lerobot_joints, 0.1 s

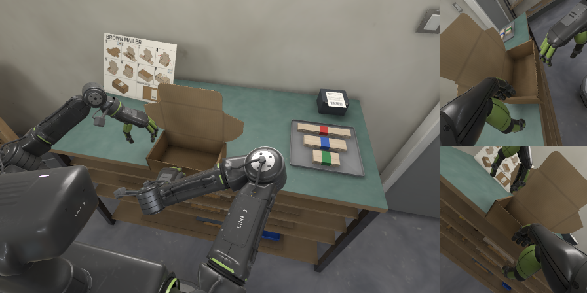R joints 106 16 -104 131 48 -89 112, 393 12 859, 20 3 -98, 97 14 20, 60, tips 15 10 124, 21 84 126, 4 85 125, -13 85 121, -28 87 109. L joints 85 43 -63 87 97 -82 -20, 524 164 935, -3 5 -100, -43 90 6, 60, tips 15 -9 125, 21 -84 125, 4 -84 125, -12 -85 121, -27 -87 109. Torso joints 276. Base. Camera -10 -272 1564, 66 17 -73, 23 -97 -2
{"right_j1.pos": 106.1, "right_j2.pos": 16.5, "right_j3.pos": -104.4, "right_j4.pos": 131.3, "right_j5.pos": 48.5, "right_j6.pos": -88.6, "right_j7.pos": 111.8, "right_grip.pos": 62, "right_thumb_x.pos": 14.7, "right_thumb_y.pos": 9.8, "right_thumb_z.pos": 123.8, "right_index_x.pos": 21.0, "right_index_y.pos": 84.4, "right_index_z.pos": 125.5, "right_middle_x.pos": 3.7, "right_middle_y.pos": 84.7, "right_middle_z.pos": 125.1, "right_ring_x.pos": -12.6, "right_ring_y.pos": 85.1, "right_ring_z.pos": 121.3, "right_little_x.pos": -27.9, "right_little_y.pos": 87.1, "right_little_z.pos": 109.4, "left_j1.pos": 85.5, "left_j2.pos": 42.8, "left_j3.pos": -63.5, "left_j4.pos": 87.2, "left_j5.pos": 97.4, "left_j6.pos": -81.7, "left_j7.pos": -20.4, "left_grip.pos": 62, "left_thumb_x.pos": 14.7, "left_thumb_y.pos": -9.5, "left_thumb_z.pos": 124.6, "left_index_x.pos": 21.1, "left_index_y.pos": -83.9, "left_index_z.pos": 125.4, "left_middle_x.pos": 4.3, "left_middle_y.pos": -84.3, "left_middle_z.pos": 125.1, "left_ring_x.pos": -12.5, "left_ring_y.pos": -84.6, "left_ring_z.pos": 121.1, "left_little_x.pos": -27.3, "left_little_y.pos": -87.2, "left_little_z.pos": 109.3, "t1.pos": 276.3, "forward.pos": 0.0, "left.pos": 0.0, "turn_left.pos": 0.0}

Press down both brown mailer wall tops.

{"right_j1.pos": 106.0, "right_j2.pos": 16.4, "right_j3.pos": -104.5, "right_j4.pos": 131.3, "right_j5.pos": 48.5, "right_j6.pos": -88.6, "right_j7.pos": 111.9, "right_grip.pos": 62, "right_thumb_x.pos": 14.8, "right_thumb_y.pos": 9.8, "right_thumb_z.pos": 123.9, "right_index_x.pos": 21.1, "right_index_y.pos": 84.1, "right_index_z.pos": 125.4, "right_middle_x.pos": 3.6, "right_middle_y.pos": 84.7, "right_middle_z.pos": 125.2, "right_ring_x.pos": -13.1, "right_ring_y.pos": 85.6, "right_ring_z.pos": 121.1, "right_little_x.pos": -27.8, "right_little_y.pos": 87.0, "right_little_z.pos": 109.4, "left_j1.pos": 85.5, "left_j2.pos": 42.9, "left_j3.pos": -63.4, "left_j4.pos": 87.5, "left_j5.pos": 97.5, "left_j6.pos": -81.7, "left_j7.pos": -20.1, "left_grip.pos": 62, "left_thumb_x.pos": 14.7, "left_thumb_y.pos": -9.2, "left_thumb_z.pos": 124.2, "left_index_x.pos": 21.1, "left_index_y.pos": -83.7, "left_index_z.pos": 125.4, "left_middle_x.pos": 4.3, "left_middle_y.pos": -83.6, "left_middle_z.pos": 125.3, "left_ring_x.pos": -12.4, "left_ring_y.pos": -84.7, "left_ring_z.pos": 121.0, "left_little_x.pos": -28.0, "left_little_y.pos": -87.3, "left_little_z.pos": 109.3, "t1.pos": 276.3, "forward.pos": -0.1, "left.pos": 0.0, "turn_left.pos": 0.0}
